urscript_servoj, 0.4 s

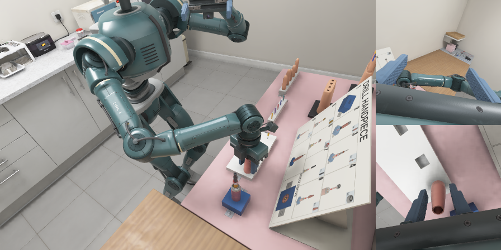R joints 58 31 -60 78 -119 96 -27, 534 -204 845, 0 0 -100, 91 -43 0, 41. L joints 67 21 -38 130 -119 58 30, 372 -69 1273, 34 -94 -7, -94 -35 6, 110. Torso joints 394. Base. Camera 661 -654 1471, -44 60 -67, 87 46 -16
servoj([1.0160, 0.5469, -1.0402, 1.3674, -2.0748, 1.6707, -0.4636]) # right
rq_move(160) # right
servoj([1.1686, 0.3702, -0.6656, 2.2633, -2.0806, 1.0136, 0.5228]) # left
rq_move(0) # left
set_torso([0.394])
set_base([0.000, 0.000, 0.0000])

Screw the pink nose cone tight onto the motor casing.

servoj([0.9979, 0.5429, -1.0507, 1.3499, -2.0870, 1.6379, -0.4717]) # right
